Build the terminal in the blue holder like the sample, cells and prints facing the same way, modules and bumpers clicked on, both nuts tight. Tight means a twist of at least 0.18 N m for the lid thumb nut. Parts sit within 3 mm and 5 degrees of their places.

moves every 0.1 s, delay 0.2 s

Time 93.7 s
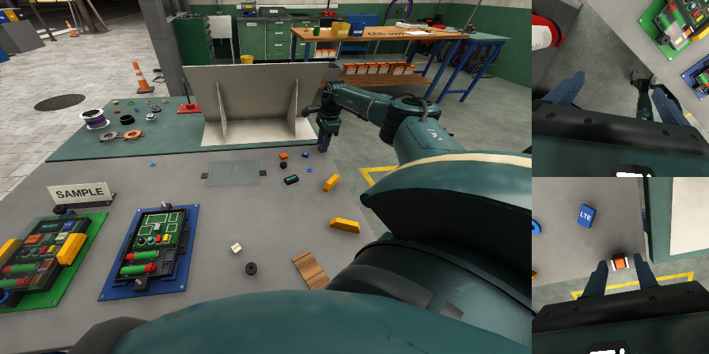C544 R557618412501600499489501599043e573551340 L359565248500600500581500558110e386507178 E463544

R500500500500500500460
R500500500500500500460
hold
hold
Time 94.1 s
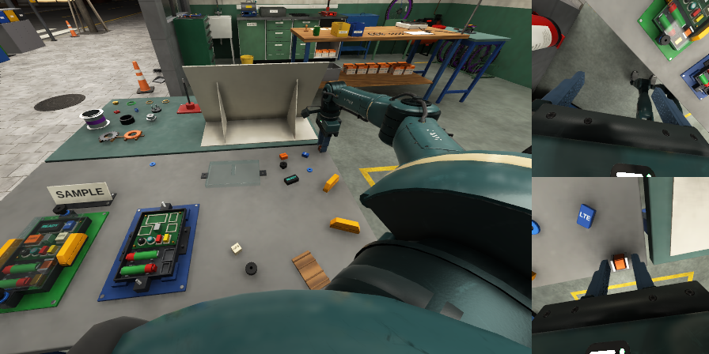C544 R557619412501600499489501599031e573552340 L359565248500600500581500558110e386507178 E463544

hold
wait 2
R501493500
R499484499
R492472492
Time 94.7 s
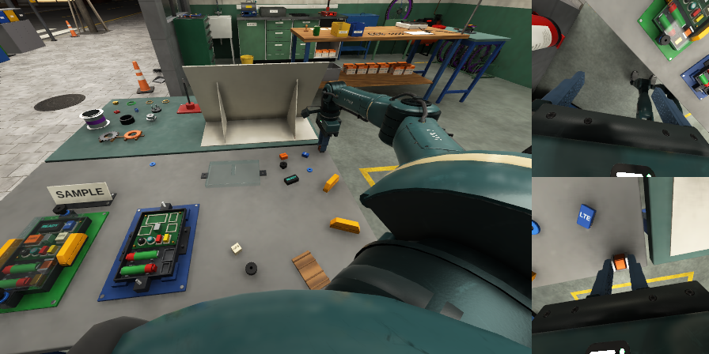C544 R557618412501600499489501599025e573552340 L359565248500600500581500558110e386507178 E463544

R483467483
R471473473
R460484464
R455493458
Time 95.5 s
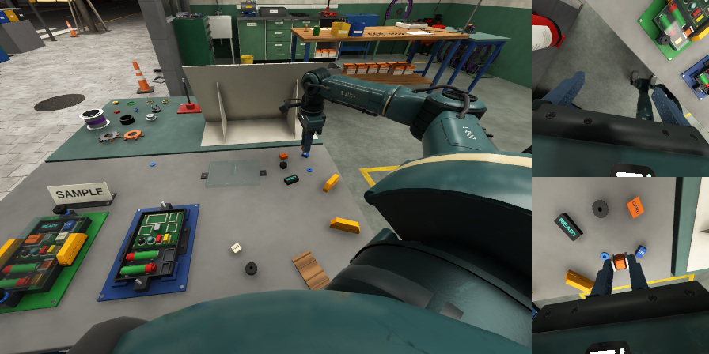C544 R533604390501600500489500599025e584546335 L359565248500600500581500558110e386507178 E463544

R454501457e488499507
R454501457
R454500458
R455500458500500500500
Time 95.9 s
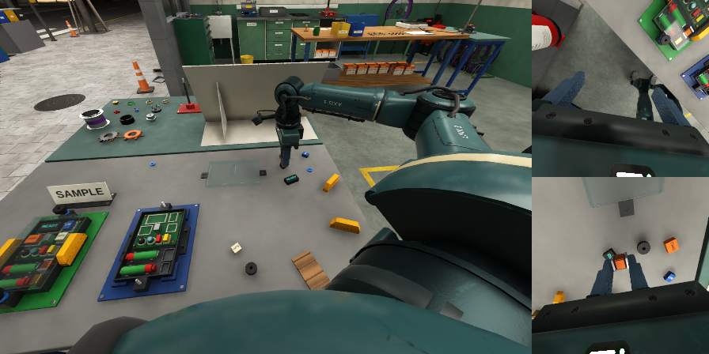C544 R514604372501600500489500599025e581546336 L359565248500600500581500558110e386506178 E463544

R455500457
R455500457
R455500457
R455500458
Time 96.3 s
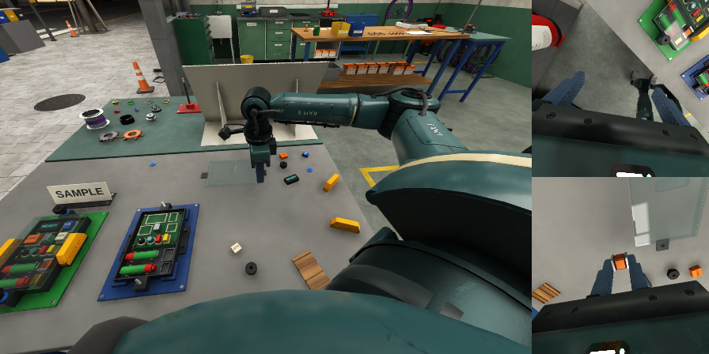C544 R495604353501600500489500599025e571548341 L359565248500600500581500558110e386507178 E463544

R455500458
R455501457
R455501457e447502500
R455500457
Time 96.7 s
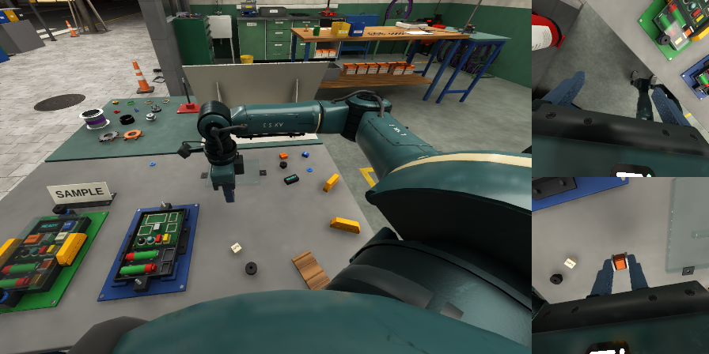C544 R475604335501600500489500599025e552551345 L359565248500600500581500558110e386507178 E463544

R456499458
R457500460
R459501462
R466504468
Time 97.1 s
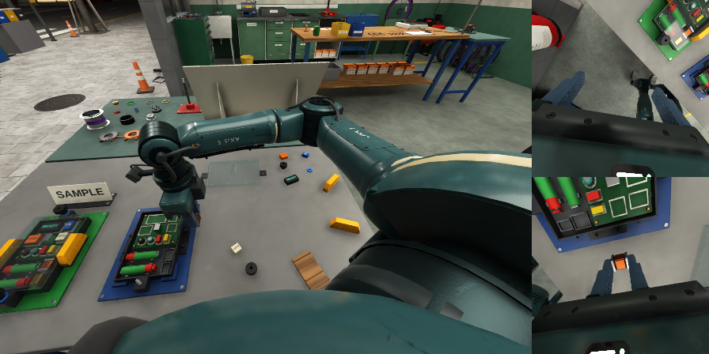C544 R456605317502600500489500599025e529553344 L359565248500600500581500558110e386507178 E463544

R474507475
R485509486
R494509494
R499507499
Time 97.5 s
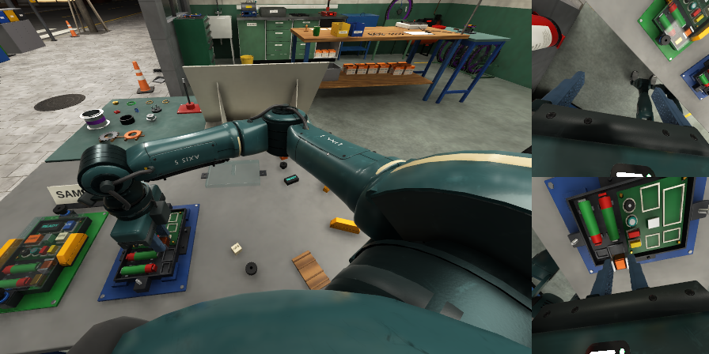C544 R443607304501600501489500599025e511554338 L360565248500600500581500558110e386507178 E463544

R500505500
R500503500
hold
hold
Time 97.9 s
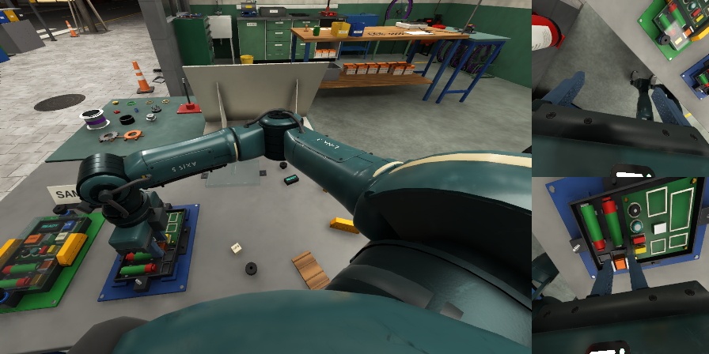C544 R442610304501600501489500599025e509556337 L359565248500600500581500558110e386507178 E463544

hold
R502503500
R504506499
R504508499
R502507500
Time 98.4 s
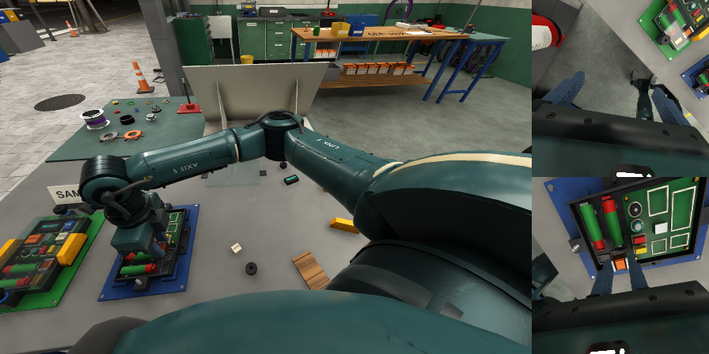C544 R443611303501600500489500599025e510556337 L359565248500600500581500558110e386507178 E463544

R501507500
R501508500
R500509500
R500508500
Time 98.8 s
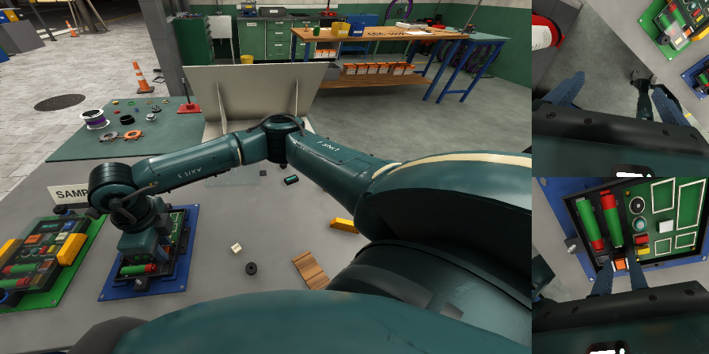C544 R443614303501600501489500599025e511558337 L359565248500600500581500558110e386507178 E463544

R500509500
hold
R500509500500501500500
hold
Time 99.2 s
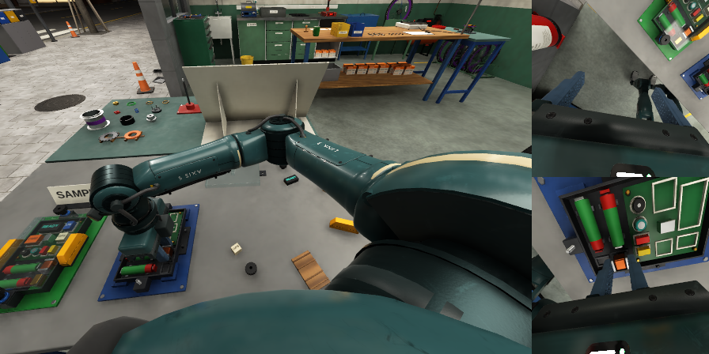C544 R443615303501600500489500599025e510558337 L359565248500600500581500558110e386507178 E463544

hold
R500504500
R500501500
R500500500
hold
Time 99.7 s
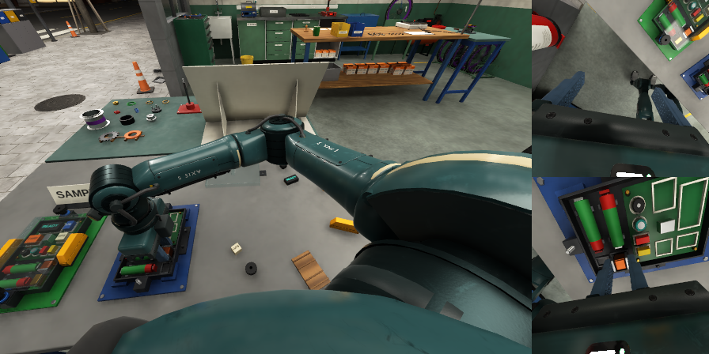C544 R443614303501600501490500599025e510558337 L359565248500600500581500558110e386507178 E463544

R499501500
R499502500
R500505500
R500506500
R500504500
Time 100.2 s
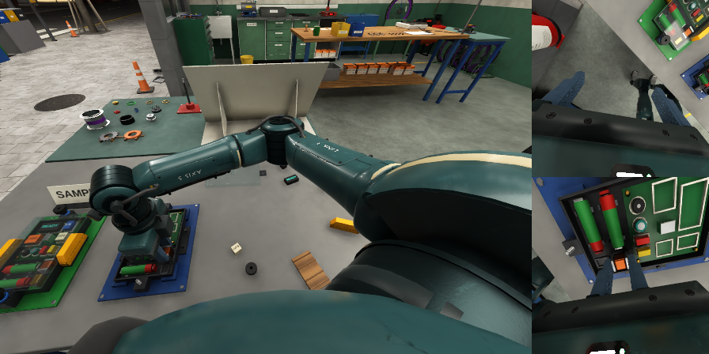C544 R443615303501600500490500599025e510558336 L359565248500600500581500558110e386507178 E463544

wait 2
R500501500
R500501500500500500510
R500501500500500500504
hold
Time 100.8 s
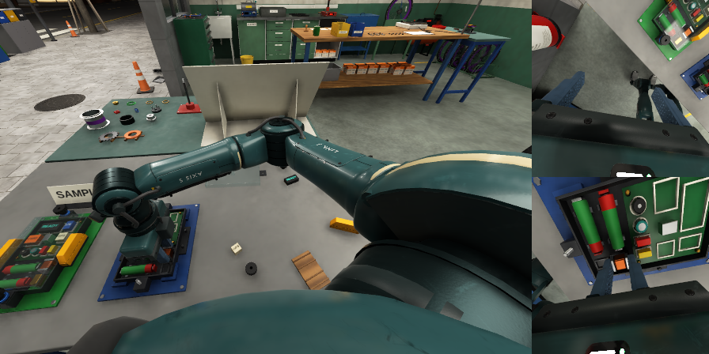C544 R443616303501600500490500599025e510559336 L359565248500600500581500558110e386507178 E463544

hold
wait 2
R500491500
R502482502
R509474511500499500500
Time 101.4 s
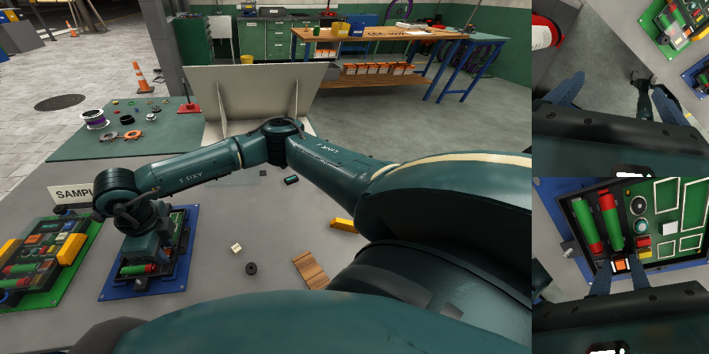C544 R443616303501600500490500599029e511559336 L359565248500600500581500558110e386507178 E463544

R517473523500498500500
R527481536500497500500
R535493545500496500509
R538499550499496500500
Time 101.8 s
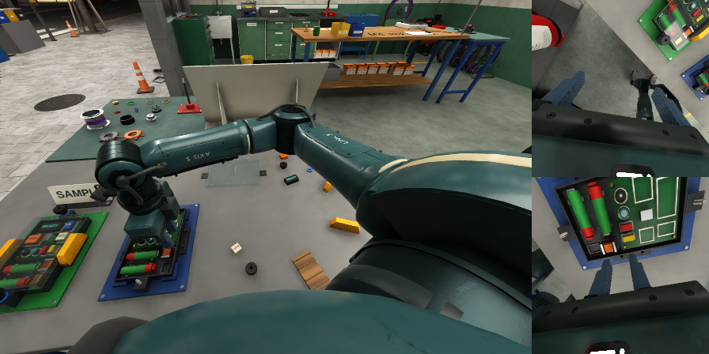C544 R448606310501600501488499599029e515554340 L359565248500600500581500558110e386507178 E463544

R538500550499496500500
R538500549500496500500
R538500549501496500500
R538500550500496499500
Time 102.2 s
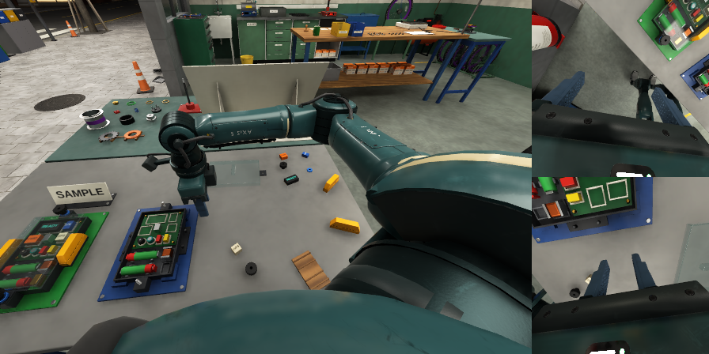C544 R464605331500600499482501598038e536552345 L359565248500600500581500558110e386507178 E463544

R538500549500496499500
R538500549500496500500
R538500549500496500500
R538500549500496500500
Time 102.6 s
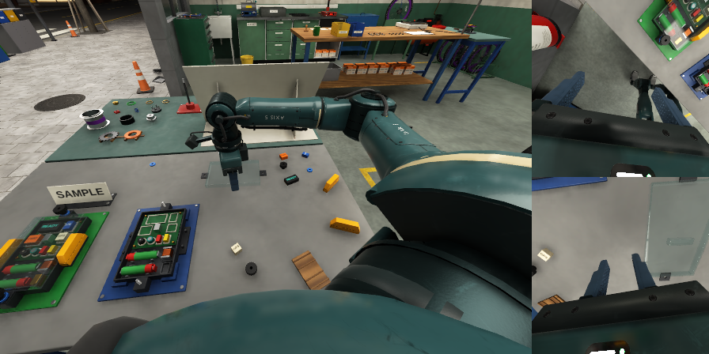C544 R481605352501600499476501597038e554550345 L359565248500600500581500558110e386507178 E463544

R537500549501496500500
R537501549501496500500
R538501550500496499500
R538501549500496499500
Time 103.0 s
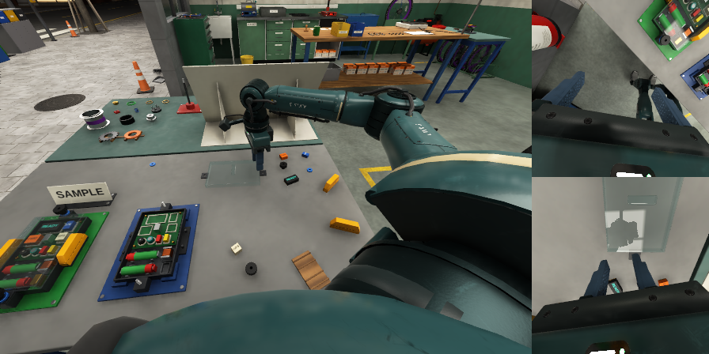C544 R497605373500600499471501596038e565549343 L359565248500600500581500558110e386507178 E463544

R537503547500496500500e500495501
R532509541501496500500
R525514533501496500500
R514517519
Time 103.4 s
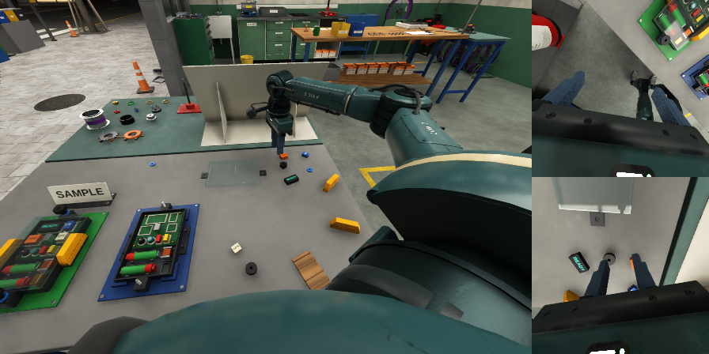C544 R513606394501600498465502594038e568548342 L359565248500600500581500558110e386507178 E463544

R506514508
R501508502
hold
hold
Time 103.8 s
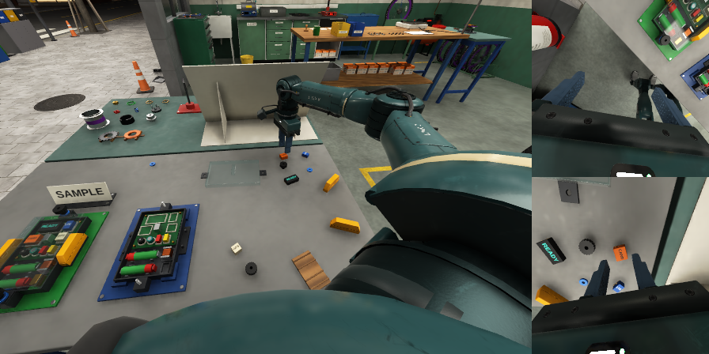C544 R519612401501600499463501593038e565549343 L359565248500600500581500558110e386507178 E463544

hold
R500504500500499500500
R500509500
R499514500500499500500
R500517500
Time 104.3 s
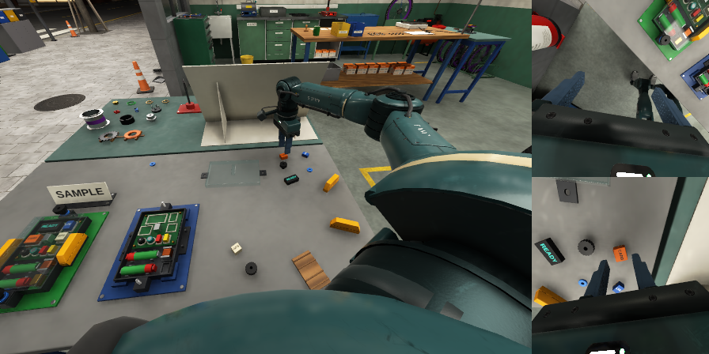C544 R519613401501600499462501593038e565550343 L359565248500600500581500558110e386507178 E463544

R500514500
R500509500
R500504500
hold
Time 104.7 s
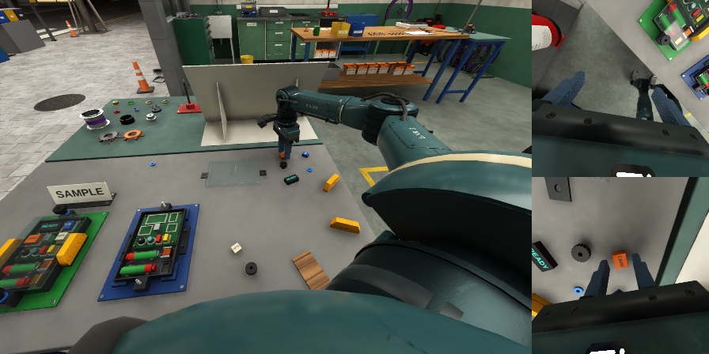C544 R519619401501600499461501592038e564552343 L359565248500600500581500558110e386507178 E463544

hold
R500500500500500500462
hold
hold
hold
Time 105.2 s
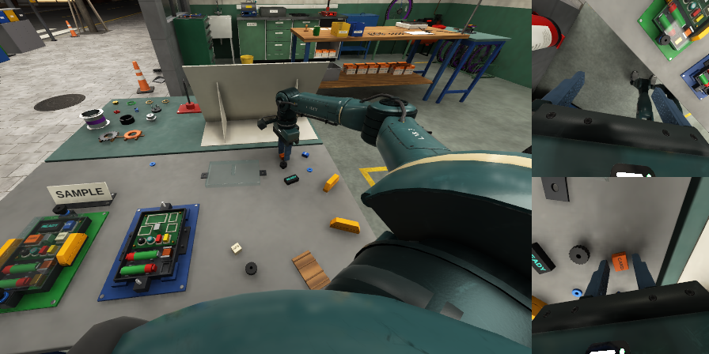C544 R519620401501600499461501592037e564553343 L359565248500600500581500558110e386507178 E463544

hold
hold
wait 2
R500492500
R498482499
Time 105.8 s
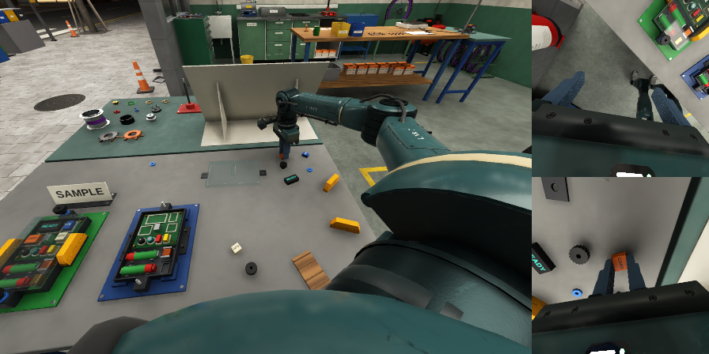C544 R519620401501600499461501592021e564553343 L359565248500600500581500558110e386507178 E463544

R491470493500501500500
R482464484500502500500
R469471472500503500500
R457484463500504500500
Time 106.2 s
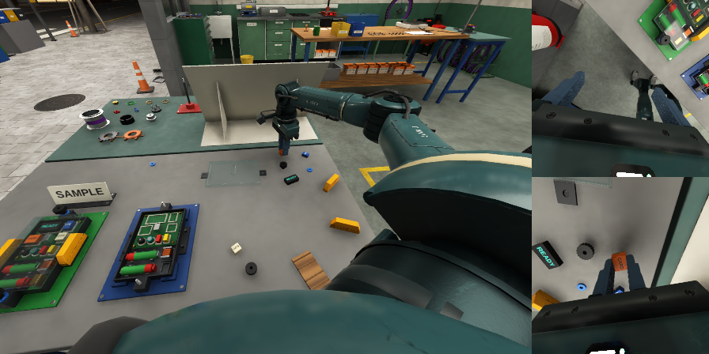C544 R517613400501600499462501592021e565550343 L359565248500600500581500558110e386507178 E463544

R451494458500504500500
R450498457499504500500
R450500456499504500500
R451501457500505500500
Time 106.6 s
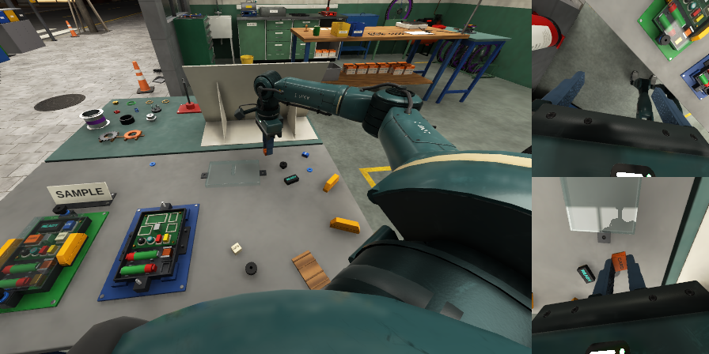C544 R501605386501600500467500594021e563548344 L359565248500600500581500558110e386507178 E463544

R451501457500505500500
R451500457500504500500e463499503
R450500456500504500500e460499501
R451500457500504500500
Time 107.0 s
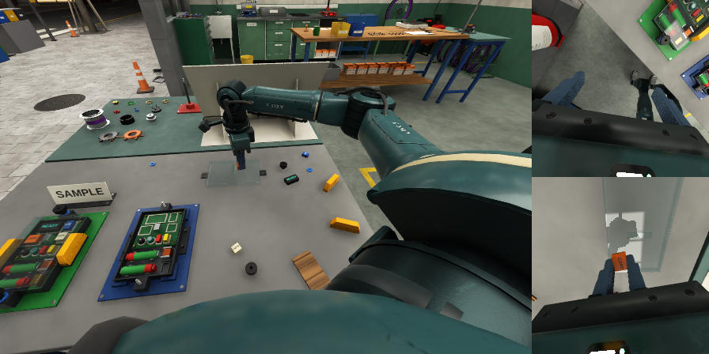C544 R479605367501600500473500596021e551550345 L359565248500600500581500558110e386507178 E463544

R451500457500504500500
R451500457500504500500
R450500457500504501500
R450500457500504501500
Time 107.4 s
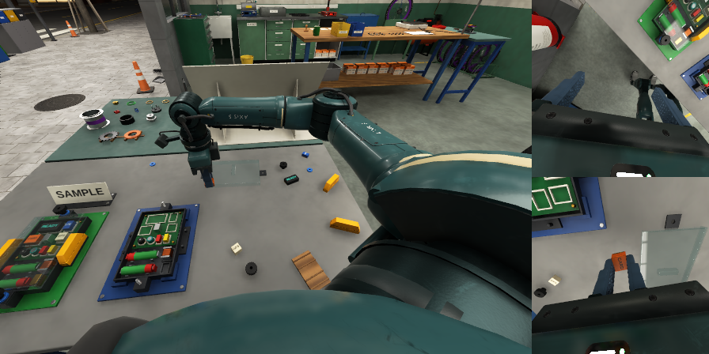C544 R458605348502600500479500598021e533550345 L359565248500600500581500558110e386507178 E463544

R452500458500504500500
R455501460500504500500
R462505466500504501500
R471509475500503501500
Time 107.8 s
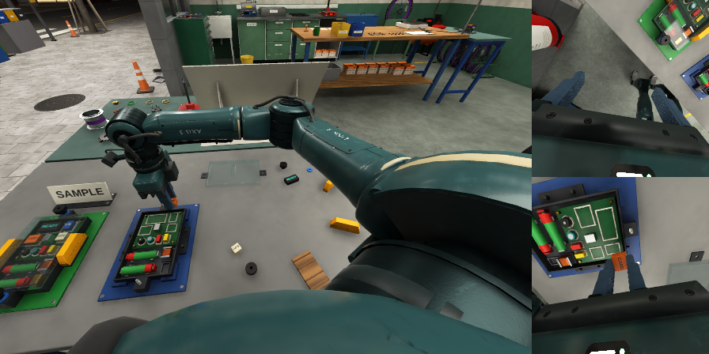C544 R437605330502600500485500599021e511551338 L359565248500600500581500558110e386507178 E463544

R483512486
R494512495
R499509499
R500505500
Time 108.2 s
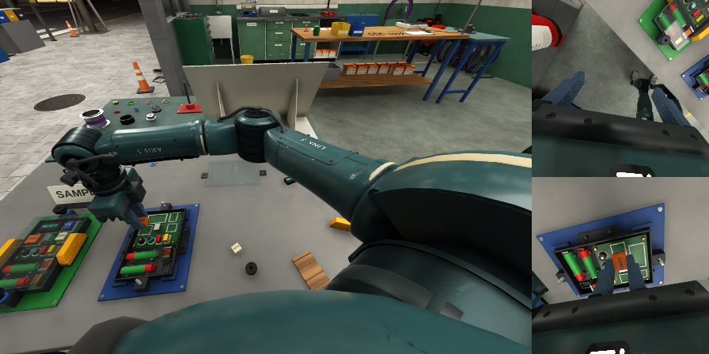C544 R424608319502600501489500599021e498552330 L360565248500600500581500558110e386507178 E463544

R500503500
hold
R501501501
hold
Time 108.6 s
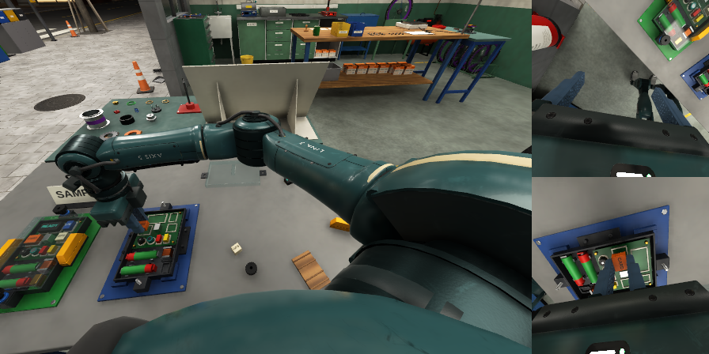C544 R424611318501600500489500599021e498554330 L359565248500600500581500558110e386507178 E463544

R500501500
hold
hold
hold
